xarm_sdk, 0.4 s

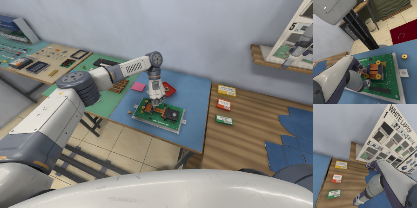R 410 -450 367, 0 0 -100, 62 -79 0, 96, tips 15 -12 123, 21 106 124, 4 106 125, -13 107 122, -28 104 102. L 496 -25 60, 1 0 -100, 100 8 1, 10, tips 15 -29 124, 15 -64 126, 7 -43 74, -10 -41 66, -21 -39 60. Base. Head -5 54. Camera 123 -7 563, 59 -5 -81, -9 -100 0
right.set_servo_cartesian([410.2, -449.8, 366.6, -179.9, -0.1, 38.2])
right.set_gripper_position(850)
right.move_thumb(15.0, -12.0, 123.1)
right.move_index(21.1, 105.6, 124.2)
right.move_middle(4.0, 106.3, 125.3)
right.move_ring(-12.5, 106.7, 121.6)
right.move_little(-28.1, 104.4, 102.2)
left.set_servo_cartesian([495.9, -25.2, 59.8, 179.6, -0.1, 94.6])
left.set_gripper_position(91)
left.move_thumb(14.8, -28.5, 124.3)
left.move_index(15.1, -64.5, 125.5)
left.move_middle(6.5, -43.1, 74.0)
left.move_ring(-9.8, -40.5, 66.0)
left.move_little(-21.2, -39.0, 59.5)
base.move(0.0, 0.0, 0.0)
head.move(-5.1, 53.9)

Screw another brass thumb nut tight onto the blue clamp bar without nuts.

right.set_servo_cartesian([410.0, -449.7, 366.8, -180.0, -0.1, 38.2])
left.set_servo_cartesian([495.0, -24.9, 59.3, 179.7, 0.1, 153.4])
left.set_gripper_position(96)
left.move_thumb(15.3, -28.1, 124.0)
left.move_index(15.1, -65.4, 124.8)
left.move_middle(6.5, -43.2, 74.2)
left.move_ring(-9.9, -40.3, 65.5)
left.move_little(-21.3, -39.4, 59.2)
